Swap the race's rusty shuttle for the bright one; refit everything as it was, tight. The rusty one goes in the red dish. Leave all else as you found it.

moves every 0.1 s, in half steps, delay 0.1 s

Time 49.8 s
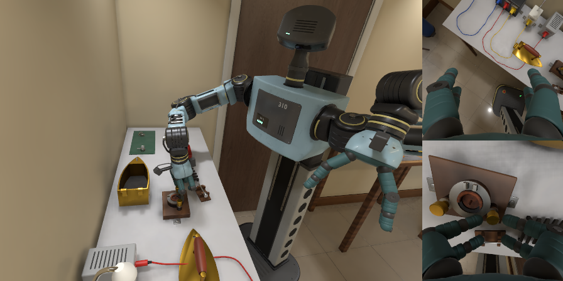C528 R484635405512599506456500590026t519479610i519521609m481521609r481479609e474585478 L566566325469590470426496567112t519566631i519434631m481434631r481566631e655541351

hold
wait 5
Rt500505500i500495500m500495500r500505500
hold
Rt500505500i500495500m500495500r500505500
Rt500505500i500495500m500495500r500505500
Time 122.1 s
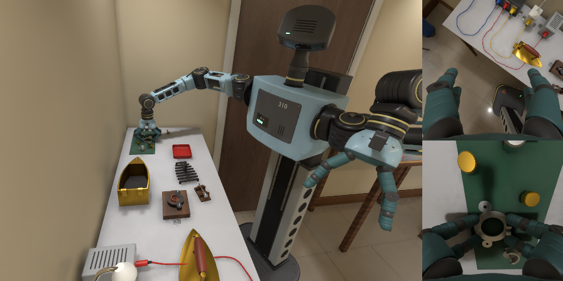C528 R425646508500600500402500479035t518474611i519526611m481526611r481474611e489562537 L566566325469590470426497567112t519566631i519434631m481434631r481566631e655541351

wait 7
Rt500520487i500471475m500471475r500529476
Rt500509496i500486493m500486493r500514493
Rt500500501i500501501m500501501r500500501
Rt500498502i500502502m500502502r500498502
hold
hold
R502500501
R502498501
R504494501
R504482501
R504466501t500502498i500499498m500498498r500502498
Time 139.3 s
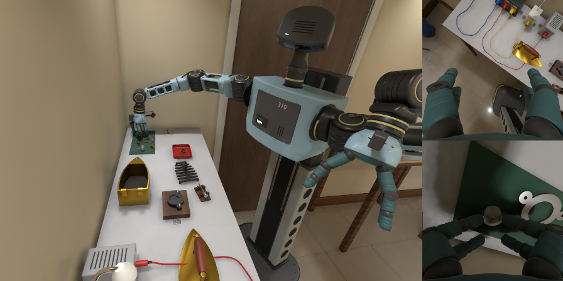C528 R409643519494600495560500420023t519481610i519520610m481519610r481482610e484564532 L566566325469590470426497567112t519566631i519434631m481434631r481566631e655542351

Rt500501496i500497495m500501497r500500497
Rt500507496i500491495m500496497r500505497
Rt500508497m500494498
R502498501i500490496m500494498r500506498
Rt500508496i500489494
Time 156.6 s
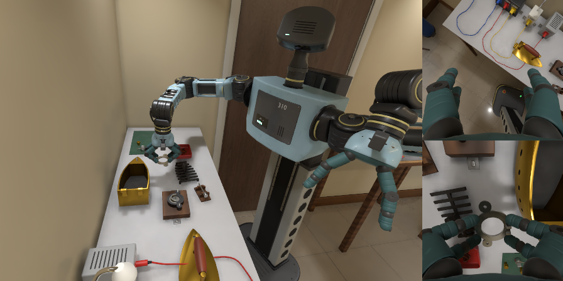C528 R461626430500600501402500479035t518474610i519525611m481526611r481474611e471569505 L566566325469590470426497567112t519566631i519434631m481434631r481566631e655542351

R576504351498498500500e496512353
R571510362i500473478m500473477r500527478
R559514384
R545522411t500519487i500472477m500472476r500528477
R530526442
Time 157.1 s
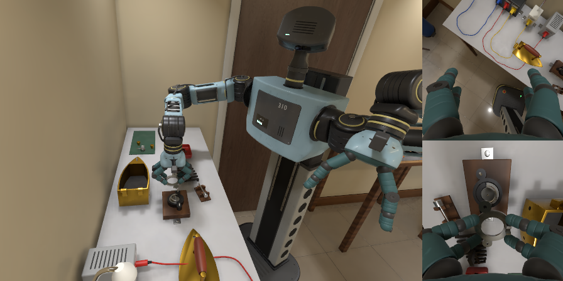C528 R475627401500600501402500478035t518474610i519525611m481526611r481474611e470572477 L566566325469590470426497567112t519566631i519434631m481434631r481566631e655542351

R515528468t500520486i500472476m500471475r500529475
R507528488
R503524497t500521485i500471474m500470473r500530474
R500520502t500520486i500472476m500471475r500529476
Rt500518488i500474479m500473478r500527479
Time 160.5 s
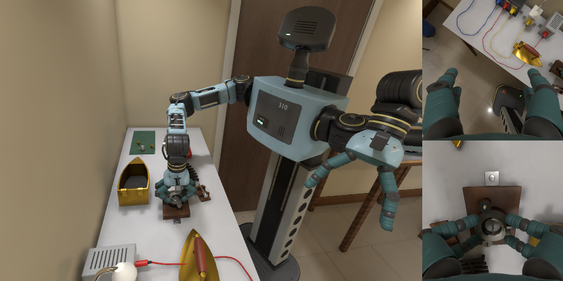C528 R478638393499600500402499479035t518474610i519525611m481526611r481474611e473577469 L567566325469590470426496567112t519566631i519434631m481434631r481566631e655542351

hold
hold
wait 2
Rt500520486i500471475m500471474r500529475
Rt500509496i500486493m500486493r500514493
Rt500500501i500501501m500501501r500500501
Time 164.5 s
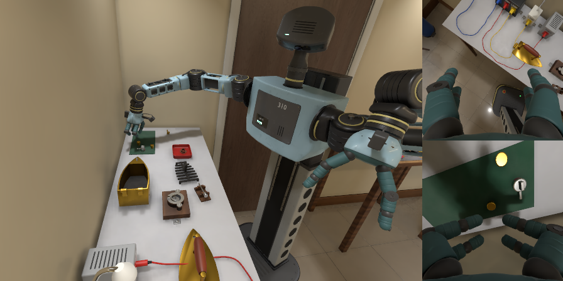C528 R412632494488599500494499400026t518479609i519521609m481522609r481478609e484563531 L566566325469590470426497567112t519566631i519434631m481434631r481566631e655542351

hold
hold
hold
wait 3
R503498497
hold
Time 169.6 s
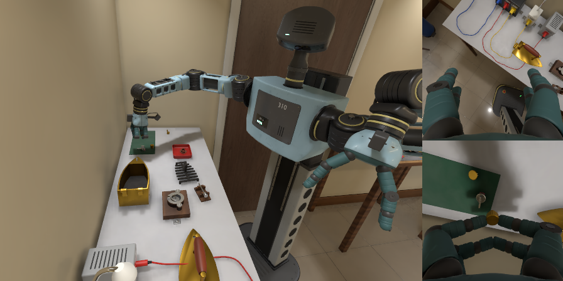C528 R425624469490599496552502414010t519487607i519513608m481506605r481496604e482563529 L566566325469590470426497567112t519566631i519434631m481434631r481566631e655542351

R582500378501412496500e471504453
R583500380499412496500t500511493i500482485m500490492e469504448
R586500383499412496500e470510443
R584500384499412496500e468508434
R586500385500414498500
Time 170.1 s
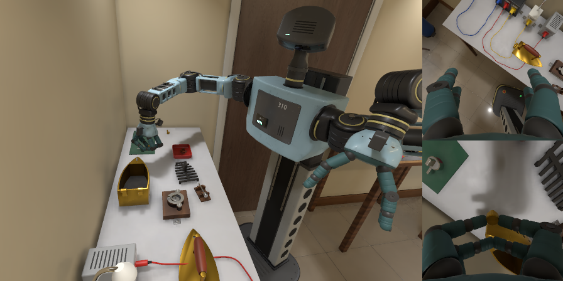C528 R441625445496600493591501460011t519487608i519513608m481506605r481496604e476564520 L566566325469590470426497567112t519566631i519434631m481434631r481566631e655542351

R585500388500414498500
R587498389499414496500
R586498392497414497500
R586498394497414497500
R585498396497414497500
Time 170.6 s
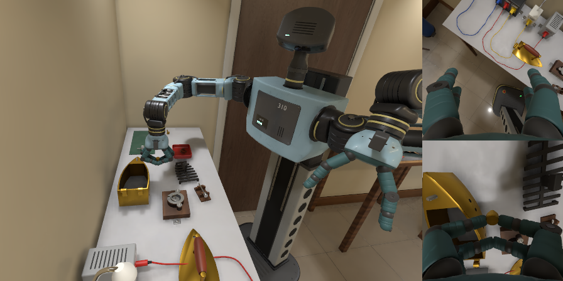C528 R458625422502600492598499519011t519487608i519513608m481506605r481496604e470566503 L566566325469590470426497567112t519566631i519434631m481434631r481566631e655542350

R585498398497412497500
R583498398495412497500e500506393
R584500400495412497500e506504394
R580502403495414497500e512500394
R579506406496416499500
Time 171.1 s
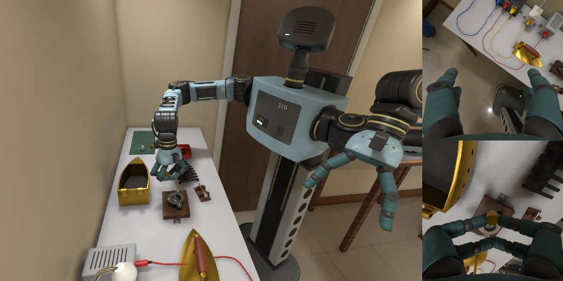C528 R474625401509599494570498572011t519487608i519513608m481506605r481496604e468568483 L566566325469590470426497567112t519566631i519434631m481434631r481566631e655542351

R568510414496424499500
R557516429496436499500
R542520449496454499500
R528524469496468499500
R515526484
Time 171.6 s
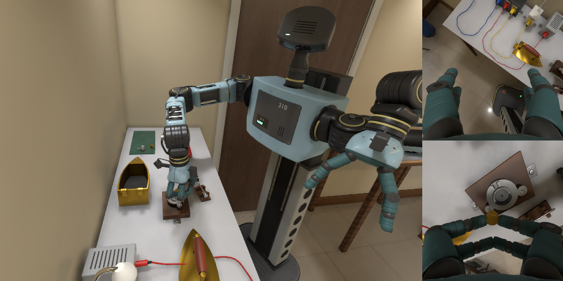C528 R486628385512599498530498595011t519487608i519513608m481506605r481496604e473569464 L566566325469590470426496567112t519566631i519434631m481434631r481566631e655542351

R507526494498492500500
R504524499
R502518501
R500512502
hold
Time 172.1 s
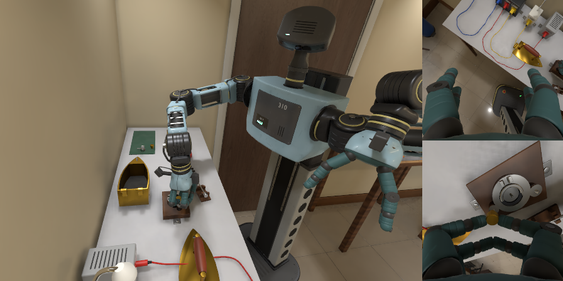C528 R487632384513599497525499597011t519487608i519513608m481506605r481496604e474572461 L566566325469590470426496567112t519566631i519434631m481434631r481566631e655542351

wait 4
R501500504
R499500506
hold
hold
hold
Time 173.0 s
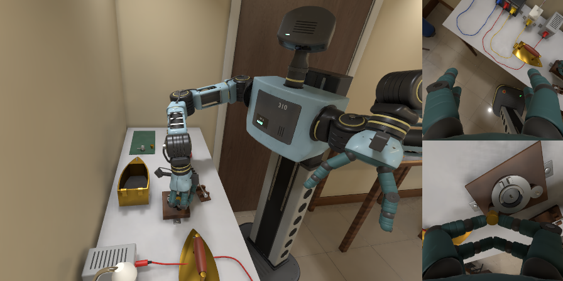C528 R487633384512599497525499597011t519487608i519513608m481506605r481496604e474572462 L566566325469590470426496567112t519566631i519434631m481434631r481566631e655542351

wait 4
R502498501
R507498503
R507500503498500499500
R505504503
R503508503
R502510501
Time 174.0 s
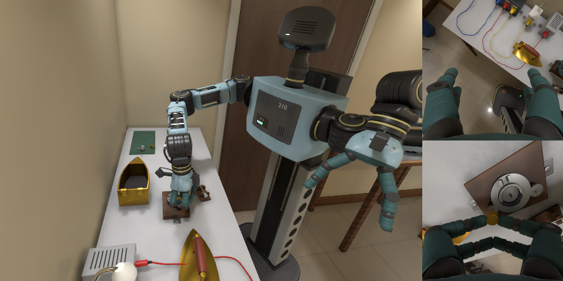C528 R488633384513599497525500597011t519487608i519513608m481506605r481496604e474573462 L566566325469590470426496567112t519566631i519434631m481434631r481566631e655542351

R500510502
R500510502
hold
R499504502
hold
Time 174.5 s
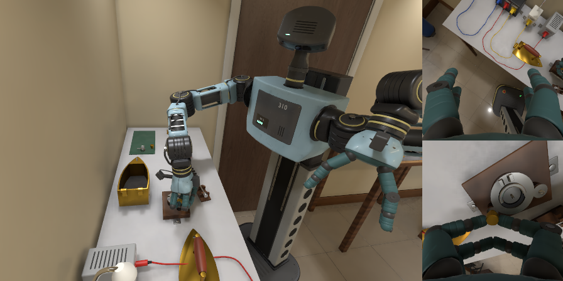C528 R488635384513599496525500597011t519487608i519513608m481506605r481496604e474574462 L567566325469590470426496567112t519566631i519434631m481434631r481566631e655542351

R499500502
hold
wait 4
R495500495500548500500
R491502488500596500500
R486502483500636500500
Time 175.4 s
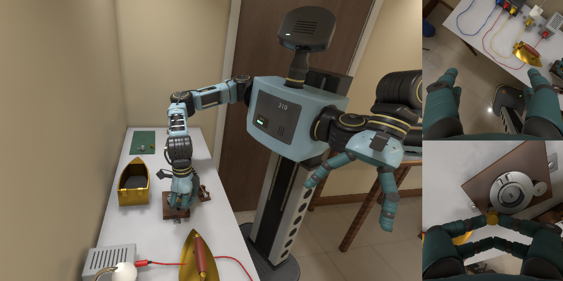C528 R488635383512599495535500594011t519487608i519513608m481506605r481496604e474574462 L567566325469590470426496567112t519566631i519434631m481434631r481566631e655542351

R482502484500652500500
R477502489500658498500e499504504
R474502494500660498500
R473502500500660498500
R475502506500660500500
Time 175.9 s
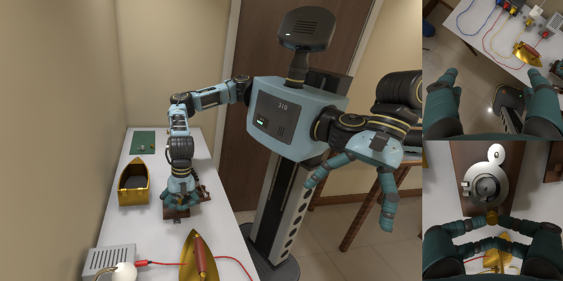C528 R484635380502599488598500518011t519486608i519513608m481506605r481496604e474575463 L566566325469590470426496567112t519566631i519434631m481434631r481566631e655542351

R476502512498660500500
R477502518498660500500
R483502523498658500500e505512497
R487502526500658500500
R492502529500658500500
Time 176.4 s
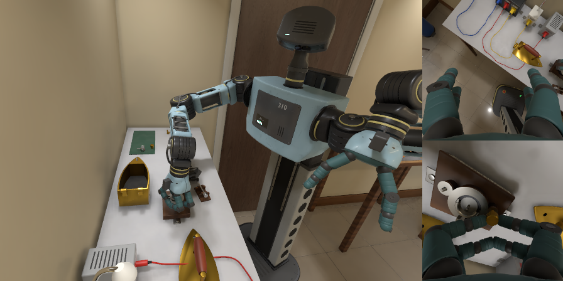C528 R478635382490599492562500421011t519486608i519513608m481506605r481496604e475577463 L566566325469590470426496567112t519566631i519434631m481434631r481566631e655542351

R499502529500660500500
R505502530500660502500
R511502528500660502500e512522491
R517502527500660502500e512522491
R522502524500660502500
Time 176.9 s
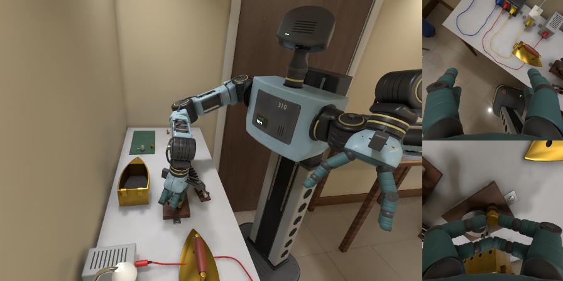C528 R477635388489599505459500409011t519486608i519513608m481506605r481496604e477581461 L566566325469590470426497567112t519566631i519434631m481434631r481566631e655542351

R525502519502660500500
R527502512502658500500
R530502505502658500500e515522492
R531502501502658500500e509514496
R530502495502660500500e509514496
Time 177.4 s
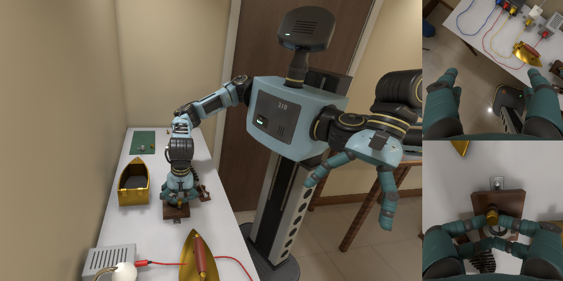C528 R482635391500599512400500494011t519486608i519513608m481506605r481496604e480587460 L566566325469590470426497567112t519566631i519434631m481434631r481566631e655542351

R528502489502660500500t500508495i500486489m500493494r500507495e514522497
R525502482502660500500t500503498i500495496m500498498r500502498e518528498
R518502481502644500500t500499500i500501500m500501500r500499500
R506500490502564500500t500497500i500503500m500503500r500497500
R497498503502472500500t500495500i500504500m500504500r500495500
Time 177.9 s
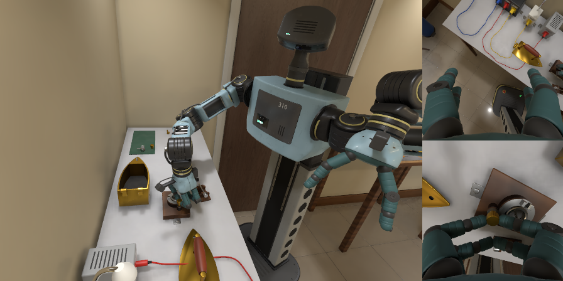C528 R487636388511599506445500584014t519485608i519515608m481507605r481494605e482591461 L567566325469590470426496567112t519566631i519434631m481434631r481566631e655541351

R489496513500398500500t500493500i500505500m500509502r500490502
R483496516500364500500t500497501i500505501m500509503r500490503
R479496515500352500500i500503501m500508503r500492503
R476498510500348500500i500500501r500495503e481464498
R474498504500348500500i500498500m500503501e483464496
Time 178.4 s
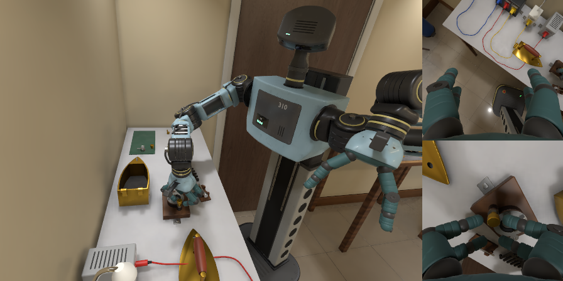C528 R484635390504599512405500530025t519480609i519521609m481517608r481483608e481588460 L566566325469590470426496567112t519566631i519434631m481434631r481566631e655541351

R475498500500348500500r500498501e484466500
R478498495500348500500i500499500e486468501
R479498490500348500500
R482498486500348500500
R486500483500348500500
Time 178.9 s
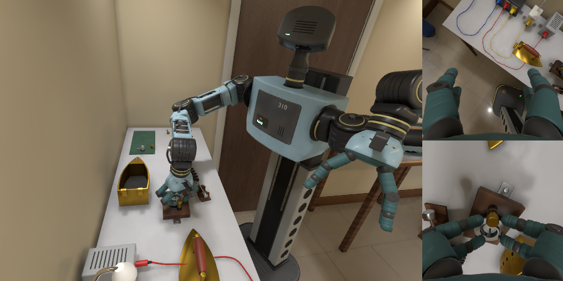C528 R479635389491599509427500432023t519480609i519520609m481519609r481481609e478581460 L566566325469590470426496567112t519566631i519434631m481434631r481566631e655542351

R491498479498348500500
R497500478498348500500e488478509
R501498477498348500500
R507498478498348500500
R510498481500350500500
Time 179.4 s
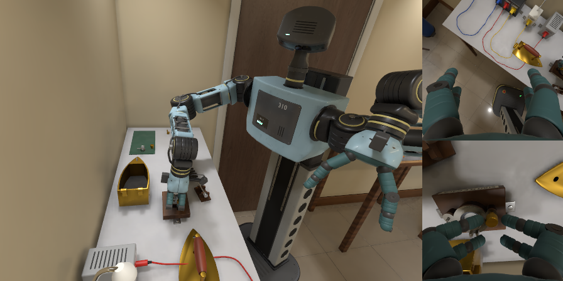C528 R478635384488599497522500403023t519480609i519520609m481519609r481481609e475577462 L566566325469590470426496567112t519566631i519434631m481434631r481566631e655542351

R517498484500350500500
R520500487499348502500e494486508
R522498491498348500500
R523498495498348500500
R525498500500348500500
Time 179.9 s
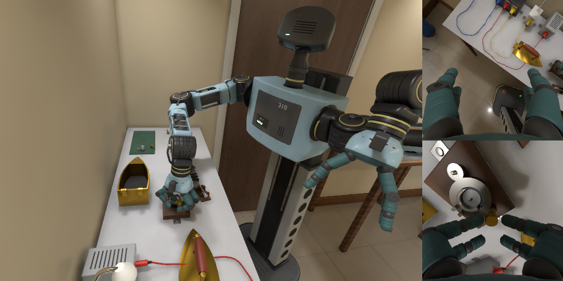C528 R481635380496599487596500470023t519480609i519520609m481519609r481481609e474575463 L566566325469590470426496567112t519566631i519434631m481434631r481566631e655542351

R524500507498348500500
R525500511498348500500
R522500515498348500500e500492498
R519498520498348500500t500505500i500495500m500495500r500505500e500490492
R514498523500348500500e502488489
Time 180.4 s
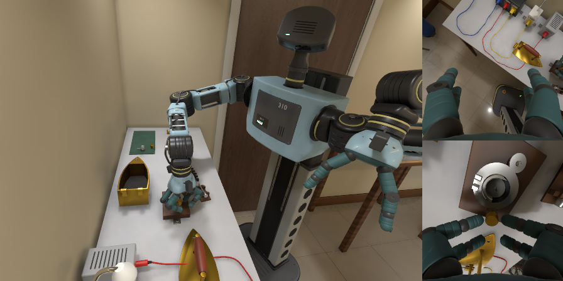C528 R486635382509599490573500568023t519480609i519519609m481519609r481481609e474574463 L566566325469590470426496567112t519566631i519434631m481434631r481566631e655542351

R510498524500356500500t500505500i500495500r500505500e504494489
R506498519500394500500t500499500i500495500m500495500r500505500e503494493
Rt500501500i500499500m500498500r500502500
Rt500509494i500487491m500489492r500511492
Rt500517486i500478478m500480480r500520480
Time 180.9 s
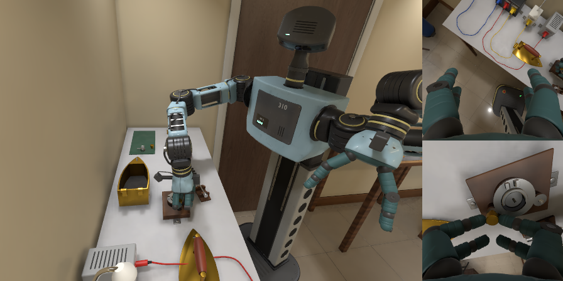C528 R488635385513599499506500600015t519484609i519515610m481513608r481488609e474572462 L566566325469590470426496567112t519566631i519434631m481434631r481566631e655542351

Rt500519481i500474469m500478474r500522473
Rt500516485i500476473m500485486r500515485
R497496497500524500500t500516488i500477477m500487491r500513490
R496496491500570500500i500477478m500488492r500513491
R492496483500612500500t500515489i500478479r500512490
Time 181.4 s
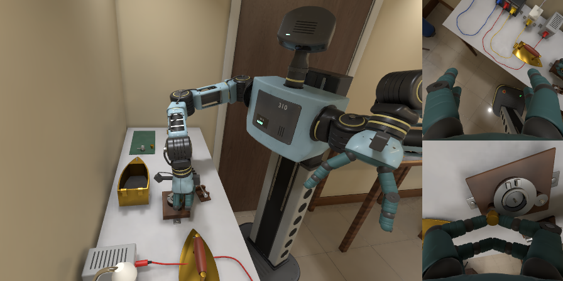C528 R488635385514599499510500600010t519487607i519513608m481505603r481495603e474572461 L566566325469590470426496567112t519566631i519434631m481434631r481566631e655542351

R488498482500640500500t500514490i500479481m500489491r500512490
R484498483500650500500t500513491i500480483m500490492r500511491e497502507
R480498486498654500500i500481484m500491493r500510492
R477498491500654500500t500512492r500509493
R477498497500654500500i500482485m500492494
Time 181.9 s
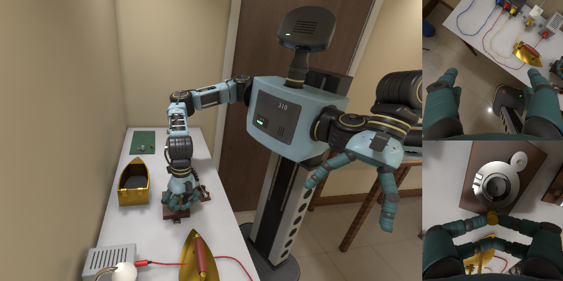C528 R486635380507599489586500551010t519487608i519514609m481505604r481495604e474573463 L566566325469590470426496567112t519566631i519434631m481434631r481566631e655542351

R476498502500654500500t500511492i500482486r500508493
R475498508500654500500i500483486m500493494e501504498
R478498513500654500500t500511493m500493495r500507494e502504500
R482498519498654500500i500483487e503506495
R485498522500654500500e505510495
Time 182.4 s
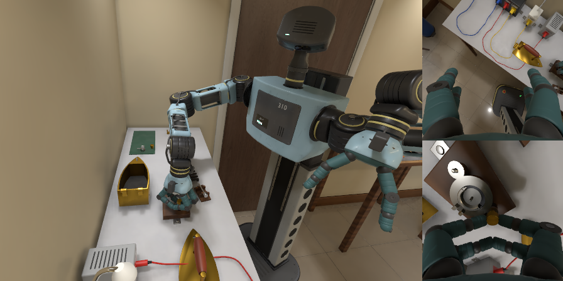C528 R480635380494599489587500451011t519487608i519514609m481505604r481495605e474574463 L566566325469590470426496567112t519566631i519434631m481434631r481566631e655542351

R489498525500654500500e506512492
R494498526500654500500e508514490
R501498529500654502500e510516489
R506498527500654502500t500510493i500484487m500494495r500506495e510518491
R510498526500656502500e512520489
